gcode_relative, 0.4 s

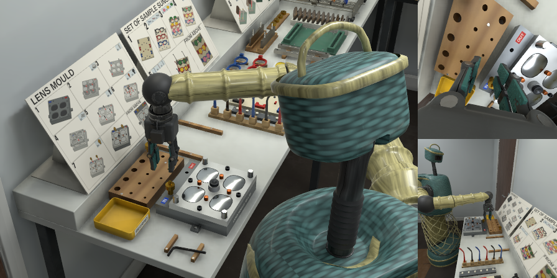R 786 -4 109, -1 0 -100, -64 -77 1, 38. Base. Camera -404 477 1115, 72 -37 -59, -47 -88 -1

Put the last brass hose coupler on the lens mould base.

G91 G1 X65.7 Y-10.7 Z5.1 A0.0 B0.0 C36.4 S38.1
